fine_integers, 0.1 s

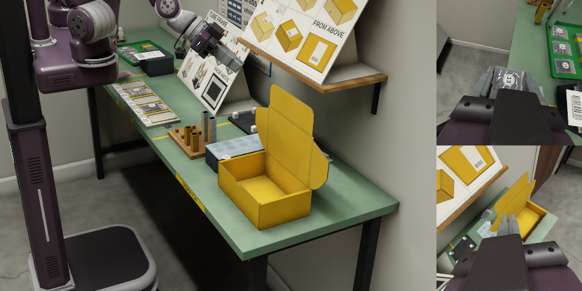R 354 -508 1155, 62 -51 -60, -64 -77 -1, 4. L 199 445 895, -5 74 -67, 100 6 -1, 62. Base. Camera -242 -1719 1658, 36 80 -48, 91 -41 0
35382,-50752,115454,24203,-8733,12092,400,19930,44471,89517,-16651,-17634,-7321,6237,0,0,0

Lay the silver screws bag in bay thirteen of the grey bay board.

35403,-50718,115455,24192,-8714,12097,700,19965,44488,89531,-16654,-17636,-7316,5751,343,-6284,-74
